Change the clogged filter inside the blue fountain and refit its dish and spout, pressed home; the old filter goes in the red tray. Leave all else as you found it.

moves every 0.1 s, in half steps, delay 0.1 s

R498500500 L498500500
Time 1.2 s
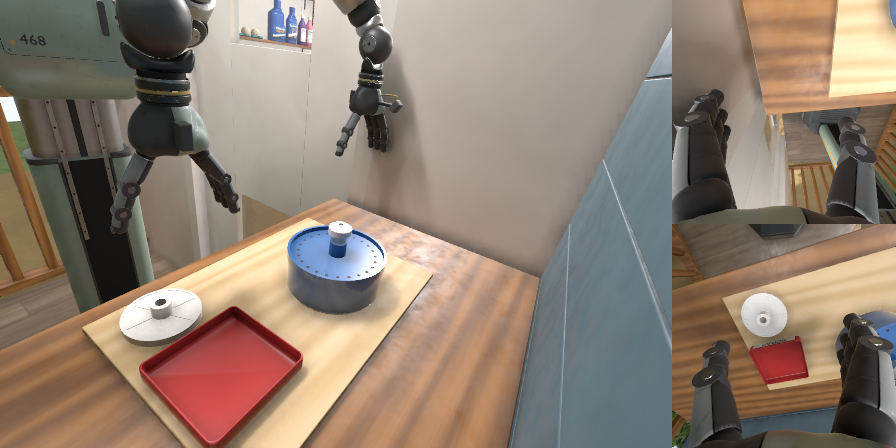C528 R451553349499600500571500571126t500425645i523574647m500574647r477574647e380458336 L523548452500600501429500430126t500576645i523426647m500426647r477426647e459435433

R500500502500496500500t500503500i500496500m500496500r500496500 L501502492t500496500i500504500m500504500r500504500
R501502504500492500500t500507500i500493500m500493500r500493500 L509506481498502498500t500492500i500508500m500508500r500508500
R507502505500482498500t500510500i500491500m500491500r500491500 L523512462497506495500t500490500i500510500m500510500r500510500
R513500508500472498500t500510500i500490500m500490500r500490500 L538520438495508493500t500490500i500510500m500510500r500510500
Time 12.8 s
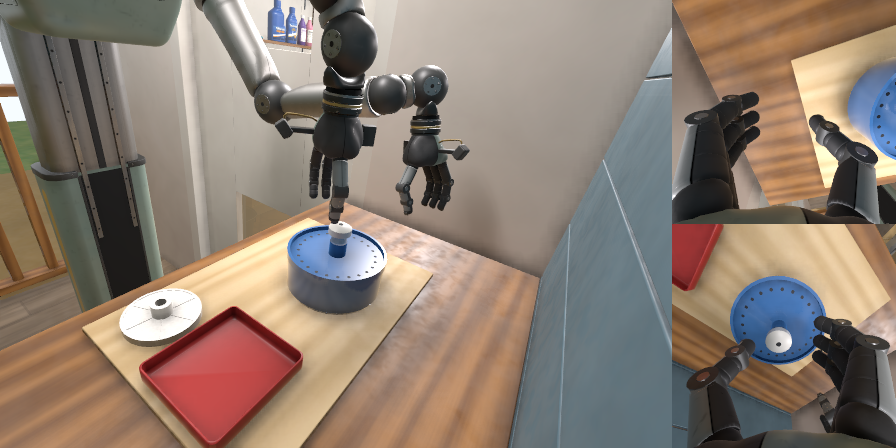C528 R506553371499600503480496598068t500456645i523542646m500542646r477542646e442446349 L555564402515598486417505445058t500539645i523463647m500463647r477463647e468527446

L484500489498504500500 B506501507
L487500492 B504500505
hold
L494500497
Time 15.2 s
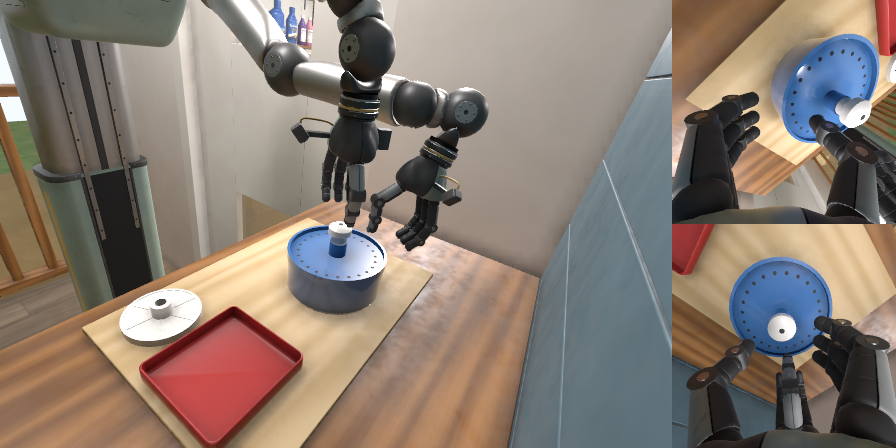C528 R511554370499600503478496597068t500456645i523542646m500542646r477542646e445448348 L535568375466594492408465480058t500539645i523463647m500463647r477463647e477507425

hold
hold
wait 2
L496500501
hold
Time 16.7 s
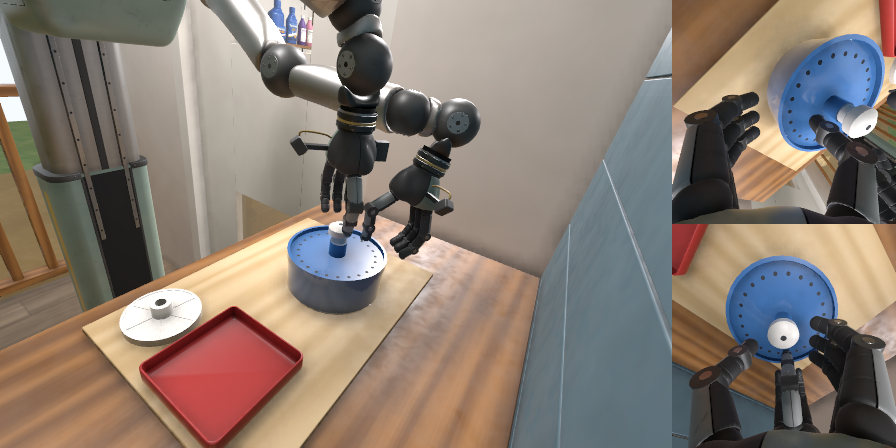C528 R511561369499600504478496598053t500463645i523534646m500534646r477534646e445457348 L533574374466594492408466479058t500539645i523463647m500463647r477463647e476508424

R498518500t500512500i500488500m500488500r500488500 L496522499
Rt500512500i500488500m500501500r500488500 L498516502
R496504499t500506500i500497500m500499500r500497500 L496516501
R498504500t500513495i500496498m500490497r500496498 L498514500
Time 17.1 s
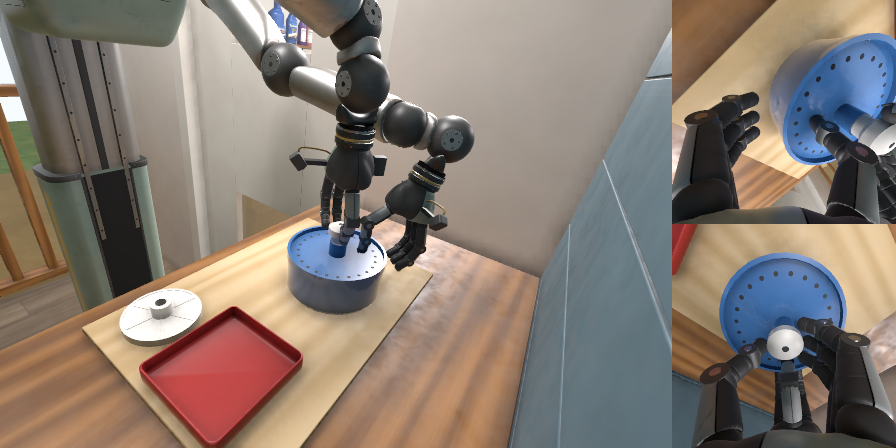C528 R511564369499600503478497598038t500474645i523521647m500530647r477521647e446459349 L532578374466594492408465480059t500540645i523463647m500463647r477463647e477507424

Rt500526488i500490495m500480494r500490495
Rt500535480i500484493m500474491r500484493 L496516501t500497501
Rm500473492r500487495
Rt500535481i500485495m500470491r500486495 L494518501t500495501
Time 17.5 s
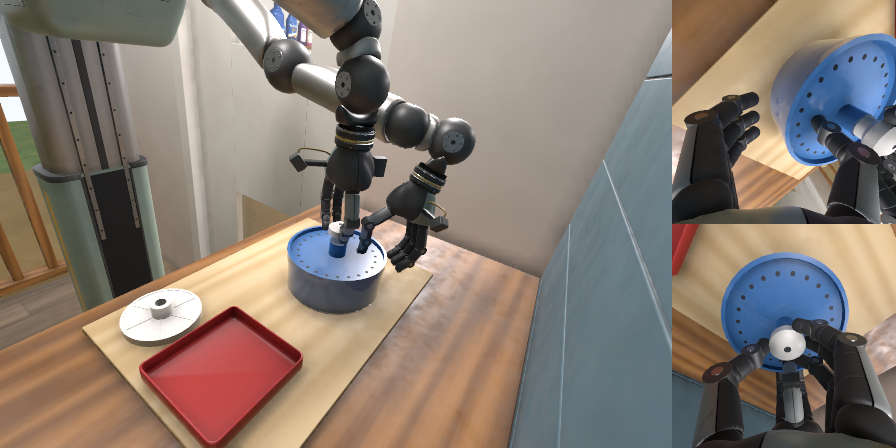C528 R511565368499600503478497598035t500477644i523517644m500530646r477517644e446460349 L533579374465593492409464480061t500542645i523463647m500463647r477463647e478505424

R497500504 L494522501
R497494504 L494522501503500496500t500493501
R497486504 L492524501
R497482504 L492524501t500491501
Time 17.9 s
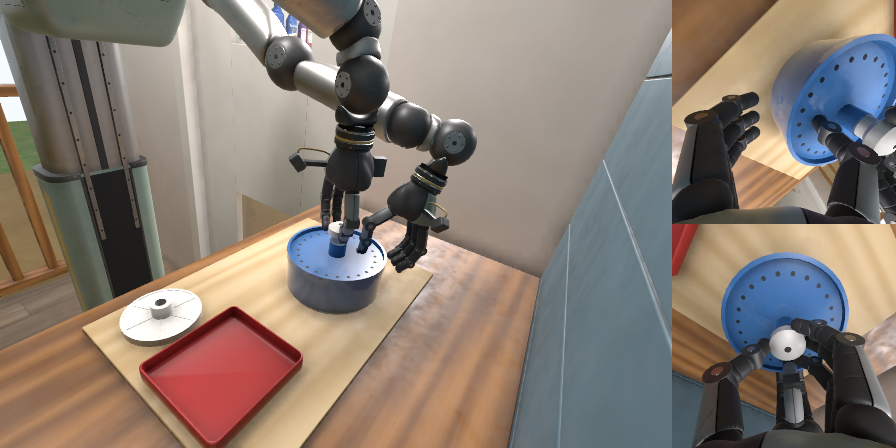C528 R511565368499600504478496598035t500477644i523517645m500529647r477517644e445459349 L533579374464593492409464480062t500543645i523463647m500463647r477463647e479504424

R497476504 Lt500490500
R498488500 Lt500489500
Lt500489500
hold
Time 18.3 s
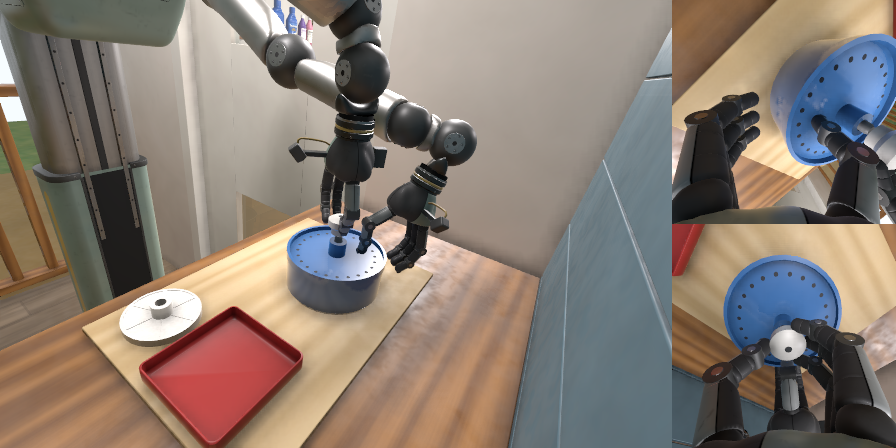C528 R510561369499600503478496598035t500477643i523517645m500530647r477517644e445457348 L532579374464593492409463480060t500542645i523463647m500463647r477463647e479503424

Lt500489500
Lt500488500
hold
R500502500 Lt500487500
R502502500
Ri500486495m500469489 Lt500486500
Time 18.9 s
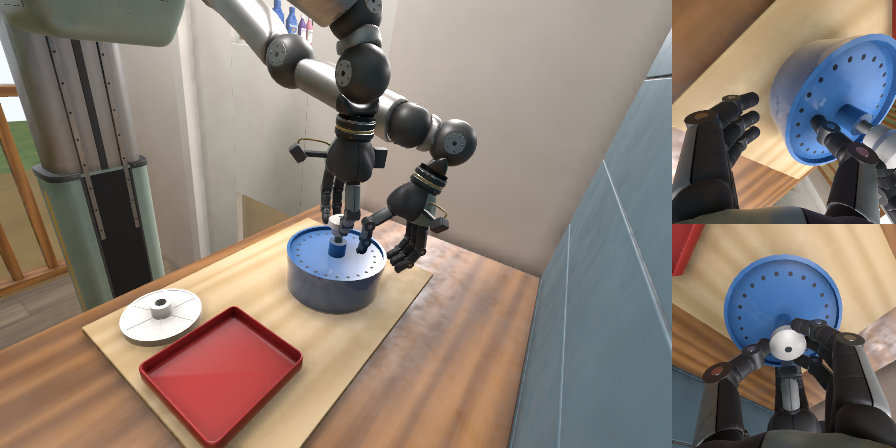C528 R511561369499600503478496598035t500477643i523517645m500530647r477517644e445457348 L532579374464593492409463480060t500541645i523463647m500463647r477463647e479503424

hold
Lt500486499
Lt500486499
R500494500 L498518502t500485499
R500478500 L500504502
R496468499 L502482502
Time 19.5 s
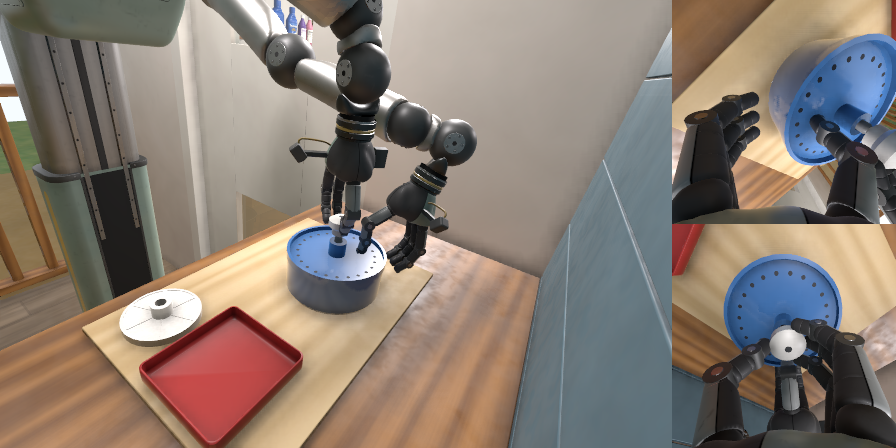C528 R511560369499600503478496598035t500477643i523517645m500530647r477517644e445456348 L532579374464593492409463480058t500539645i523463647m500463647r477463647e478504424

R488466498 L504460503
R466472498 L502442502t500499500
R436484496 L497436504501500496500t500508501
R414502495 L490446500499502492500t500510501
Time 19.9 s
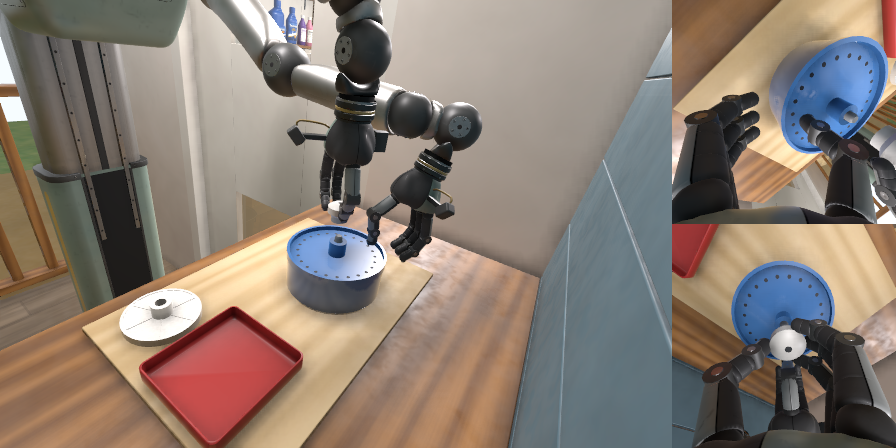C528 R506553368499600503478497598035t500477643i523517645m500530647r477517644e442450339 L533569374467594492408466480047t500528645i523463647m500463647r477463647e476508424

R404518493 L474460497499506486500t500509500
R405538495 L462476497497510481500
R415560497e476524455 L458490496497510481500
R427576497e483532469 L458498496495510481500
